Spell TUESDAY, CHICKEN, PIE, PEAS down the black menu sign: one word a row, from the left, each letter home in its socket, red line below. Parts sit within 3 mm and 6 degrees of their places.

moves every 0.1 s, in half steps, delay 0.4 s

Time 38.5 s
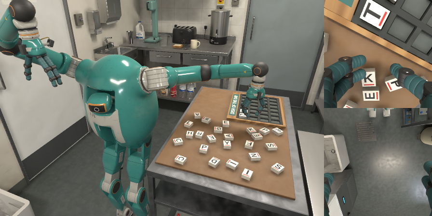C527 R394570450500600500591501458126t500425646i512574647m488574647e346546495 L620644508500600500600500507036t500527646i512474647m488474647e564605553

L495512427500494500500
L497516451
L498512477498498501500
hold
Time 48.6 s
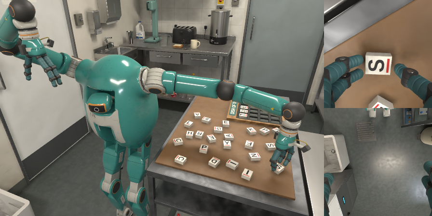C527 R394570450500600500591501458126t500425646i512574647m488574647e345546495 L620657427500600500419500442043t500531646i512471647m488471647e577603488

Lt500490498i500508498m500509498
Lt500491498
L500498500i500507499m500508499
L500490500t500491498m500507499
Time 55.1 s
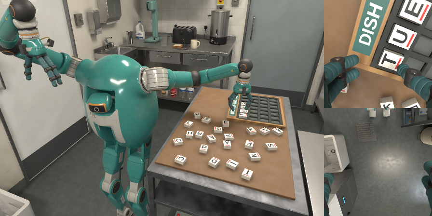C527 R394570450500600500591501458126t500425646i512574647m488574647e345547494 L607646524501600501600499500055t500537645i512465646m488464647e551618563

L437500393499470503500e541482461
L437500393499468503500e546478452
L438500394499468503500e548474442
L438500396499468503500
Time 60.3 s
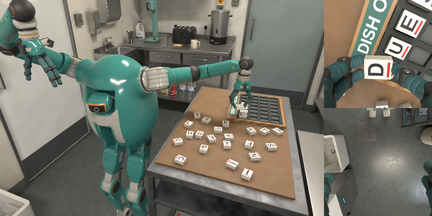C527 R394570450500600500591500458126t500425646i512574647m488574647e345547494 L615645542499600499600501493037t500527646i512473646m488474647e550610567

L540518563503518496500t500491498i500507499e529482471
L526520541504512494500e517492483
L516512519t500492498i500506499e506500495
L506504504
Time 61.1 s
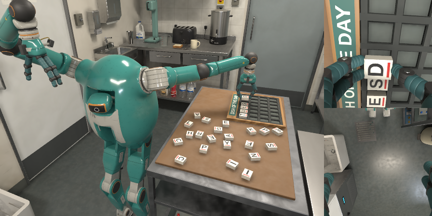C527 R394570450500600500591501457126t500425646i512574647m488574647e346546495 L632649573501600500594499465036t500527645i512474647m488474647e559605559

L501510497t500496499
L499520498m500503499
L499520498
L501518497t500495499m500504499
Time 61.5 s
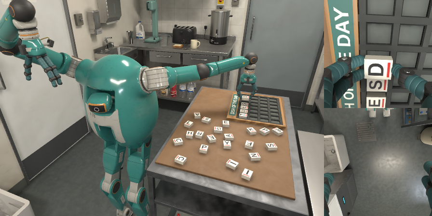C527 R394570450500600500591501458126t500425646i512574647m488574647e346546495 L632649573501600501593499464036t500527645i512474647m488474647e559605559

L502514499t500494499
L500510500i500504499m500505499
L500506500
L500504500
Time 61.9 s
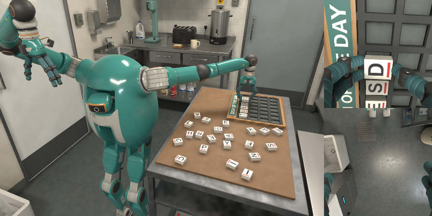C527 R394570450500600500591501458126t500425646i512574647m488574647e346546495 L632652573501600501593499464037t500527646i512474646m488474647e559607559

L500502500
Lt500495499m500504499
Li500503500
Lt500496499
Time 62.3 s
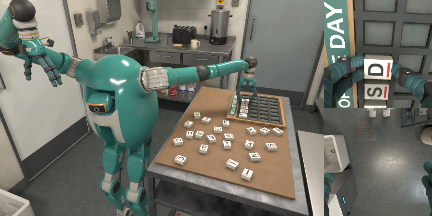C527 R394570450500600500591501458126t500425646i512574647m488574647e346546495 L633654572502600501593499464036t500527646i512473646m488474647e559608558

Lt500497499i500502500m500503500
Lt500499500i500501500m500501500
Lt500501500i500499500m500499500
Lt500502500i500498500m500498500
Lt500503500i500496500m500496500
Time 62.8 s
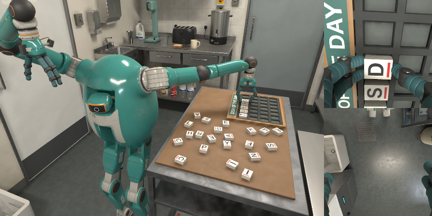C527 R394570450500600500591501458126t500425646i512574647m488574647e346546495 L633654573501600501593499464037t500527646i512473647m488474647e559608558

L500492500t500504500i500495500m500495500
L500478500t500508500i500493500m500492500
L500458500
L500448500e510480493
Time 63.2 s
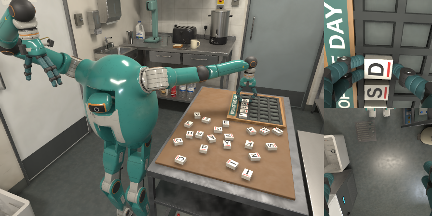C527 R394570450500600500591501458126t500425646i512574647m488574647e346546495 L633654572501600501593499464040t500529646i512472647m488472647e559608558

L501452502t500501500e512486488
L500466500e510490489
L500482500e506494495
Le504498498
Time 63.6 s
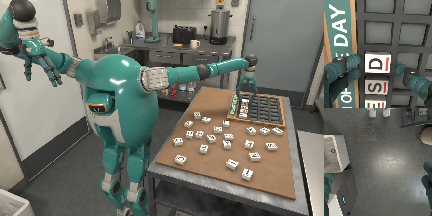C527 R394570450500600500591501458126t500425646i512574647m488574647e346546495 L632648573502600501593499464054t500537646i512465647m488465647e560604558

hold
hold
hold
B495497500
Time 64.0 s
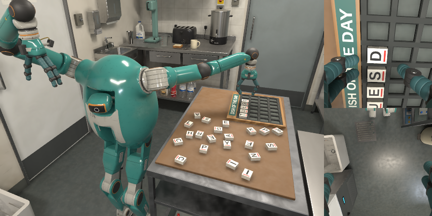C527 R394570450500600500591501458126t500425646i512574647m488574647e345546494 L632642572501600501593499464056t500537646i512465647m488464647e561603557

B486492500
B475487499
B465482499
B456477499
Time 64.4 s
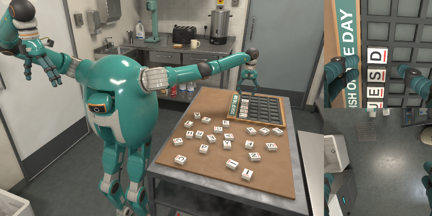C527 R394570450500600501591501458126t500425646i512574647m488574647e345546495 L632642573501600501593499464056t500537646i512465647m488464647e561603558

L500500504 B450473499
B446471499
B443469499
B441468499
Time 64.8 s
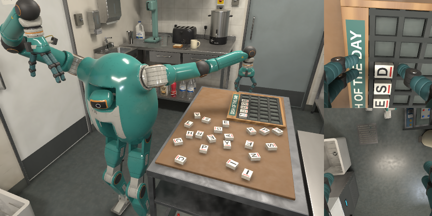C527 R393570466499600501590501457126t500425646i512574647m488574647e345546511 L632642588501600501593499464056t500537646i512465647m488464647e560603573

B442469499
B445471499
B450474499
B456477499
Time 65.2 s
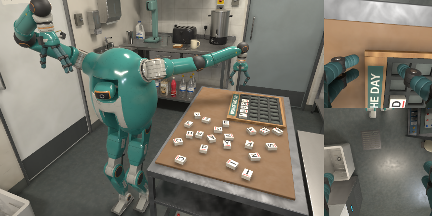C527 R391570494500600500590501457126t500425646i512574647m488574647e343546539 L630642615501600501593499464056t500537646i512465647m488464647e559603600

B464480499
B473485500
B483491500
hold
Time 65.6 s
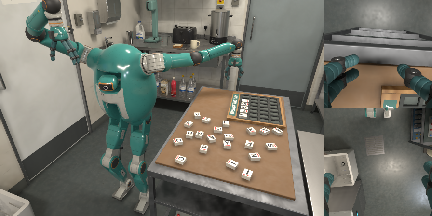C527 R390570520500600500590500457126t500425646i512574647m488574647e342546564 L630642640501600501593499463056t500537646i512465647m488464647e558603625

hold
hold
hold
hold
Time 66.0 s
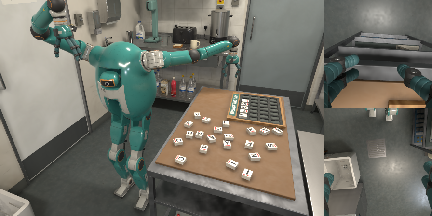C527 R389570530500600500590500457126t500425646i512574647m488574647e341546573 L629642650501600500593499463056t500537646i512465647m488464647e557603634

hold
hold
hold
hold
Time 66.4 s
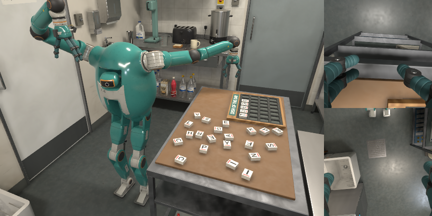C527 R389570528500600500590501457126t500425646i512574647m488574647e341546573 L629642648501600501593499463056t500537646i512465647m488464647e557603633

hold
L498500490499510503500
L493500475499522503500
L488502455500540500500
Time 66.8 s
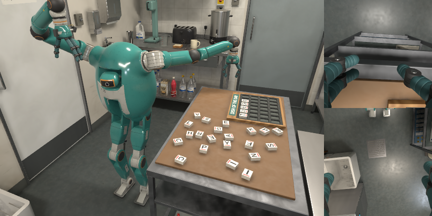C527 R389570528500600500590501457126t500425646i512574647m488574647e341546573 L629642648501600501593499463056t500537646i512465647m488464647e557603634

L482504442500554500500
L476502425500572500500e487534506
L472502412500584500500e490534502
L468504402498592501500e491532500
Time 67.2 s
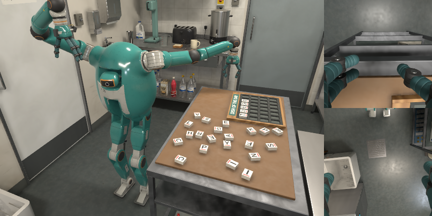C527 R390570528500600500590501457126t500425646i512574647m488574647e341546573 L628642643501600501586500449056t500537646i512465647m488464647e556605635

L464504400499596503500e495524498
L461504397500600500500e496516500
L457502399500600500500
L454502400498598501500
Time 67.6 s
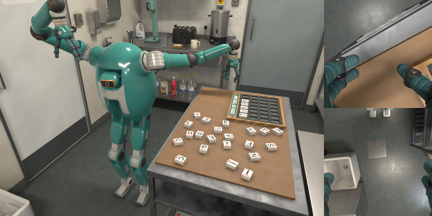C527 R390570528499600500590501457126t500425646i512574647m488574647e341546573 L622643625501600500542500409056t500537646i512465647m488464647e553612636

L452502401498600501500
L448502403498600501500e509506487
L444502405498598501500e510488493
L439504407498600501500e511480495
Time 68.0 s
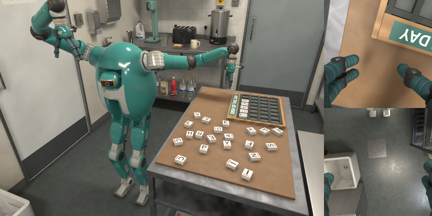C527 R389570528499600500590501457126t500425646i512574647m488574647e341546573 L614644603501600501470501404056t500537646i512465647m488464647e553615636

L435502413498598501500e514490487
L430502416498598501500e517502479
L427504419498600501500e519504474
L424504423500600500500e521502470
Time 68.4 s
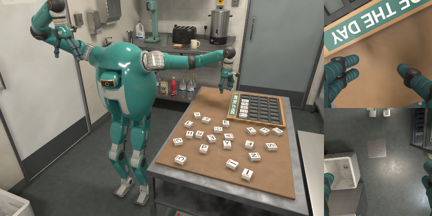C527 R390570528499600500590501457126t500425646i512574647m488574647e341546573 L602644583501600501413501450056t500537646i512465647m488464647e554613634

L422502426500598500500e523502465
L418502428499598503500e525502460
L417502431499598503500e527500454
L415502431498600501500e528500447
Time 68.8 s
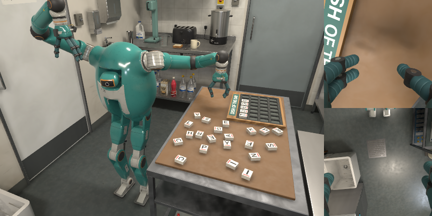C527 R390570528499600500590501457126t500425646i512574647m488574647e341546573 L587645565501600500402501521056t500537646i512465647m488464647e558613629

L415504436498598501500
L422514441500588500500
L433524452500574500500
L451526466498556501500
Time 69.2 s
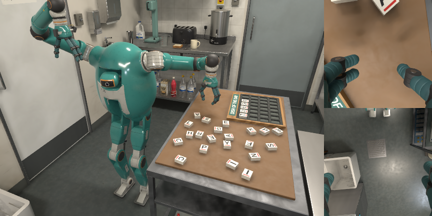C527 R390570528499600500590501457126t500425646i512574647m488574647e341547573 L569646549500600500442500582056t500537646i512465647m488464647e564614619

L468520478499536503500e510494478
L483510488499518503500e507488490
hold
hold
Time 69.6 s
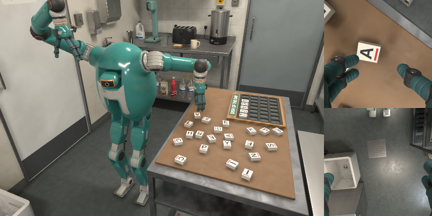C527 R390570528499600500590501457126t500425646i512574647m488574647e341547573 L554650539501600500495500600056t500537646i512465647m488464647e569614608

hold
L510510493
L518518487
L514522491
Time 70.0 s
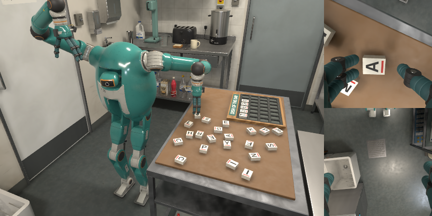C527 R389570528500600500590501457126t500425646i512574647m488574647e341546573 L552651537500600500503500600056t500537646i512465647m488464647e570613607

L505522497
L500522500
L499518498
L500512500
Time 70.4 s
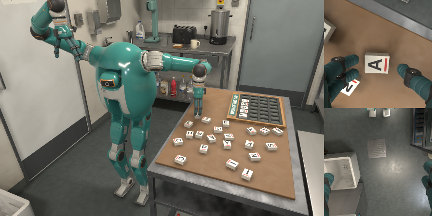C527 R390570528500600500590501457126t500425646i512574647m488574647e341546573 L555654536500600500503500600056t500537646i512465647m488464647e569614607

L500504500
hold
hold
hold
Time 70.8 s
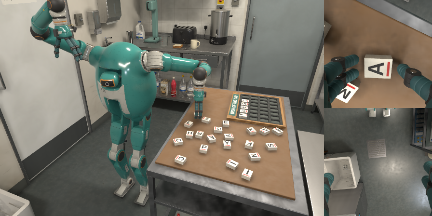C527 R390570528500600500590501457126t500425646i512574647m488574647e341546573 L555658536500600500503500600056t500537646i512465647m488464647e569615607

Lt500495500i500504500m500505500
L500500500500498500500i500505500m500511500
Lt500494500i500505500m500505500
Lt500494500i500505500m500506500
Lt500494500i500505500
Lt500496499i500503499m500504499
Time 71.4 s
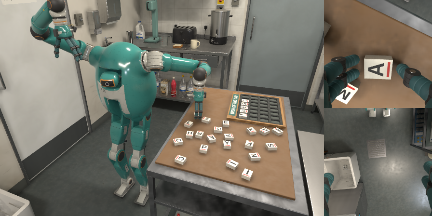C527 R390570528500600500590501457126t500425646i512574647m488574647e341546573 L555658536500600500502500600049t500534646i512467647m488468647e569615607

Lt500491497i500507498m500508498
Lt500489497i500508498m500510498
Lt500491498i500507499m500509498
L500498500t500491498
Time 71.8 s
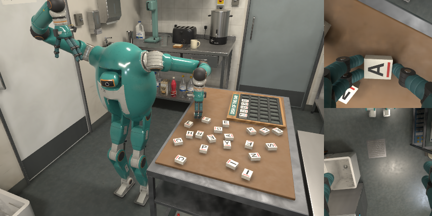C527 R390570528500600500590501457126t500425646i512574647m488574647e341546573 L555658536500600500502500600038t500528646i512472647m488473647e569615607

L500490500t500492498i500505499m500507498
L501480502500498500500t500493498
L506472504500490500500t500494498i500504499m500506498
L516466506500478500500m500505499
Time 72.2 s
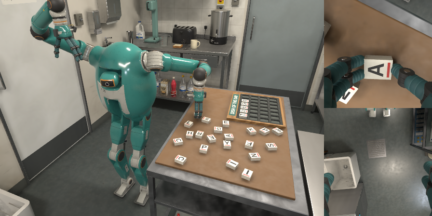C527 R390570528500600500590501457126t500425646i512574647m488574647e341546573 L555658536500600500502500600036t500527645i512474646m488474647e569615607

L527466511502462499500t500494499i500503499
L539468517502446499500t500493498i500504499m500506499
L550472523500428500500t500492498i500505499
L558476526500416500500
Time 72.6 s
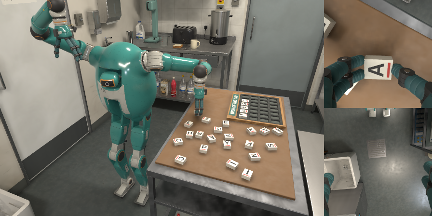C527 R389570528500600500590501457126t500425646i512574647m488574647e341546573 L556652536500600500494500600036t500527645i512474646m488474646e569613607

L564482530501408502500t500493498
L567486531503404501500
L568492532502400499500e490502520
L567498531502400499500
